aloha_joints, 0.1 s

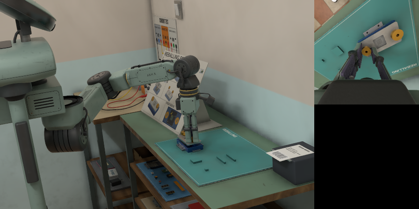R joints -64 98 74 114 -104 -101 159, 655 52 59, 0 0 -100, 50 86 0, 24. Torso joints 572. Camera 111 -1446 638, 26 92 -27, 95 -30 -11
[-1.124, 1.707, 1.299, 1.983, -1.808, -1.763, 2.769, 0.20, 0.572]

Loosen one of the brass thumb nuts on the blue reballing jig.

[-1.133, 1.738, 1.320, 1.983, -1.828, -1.731, 2.471, 0.17, 0.572]
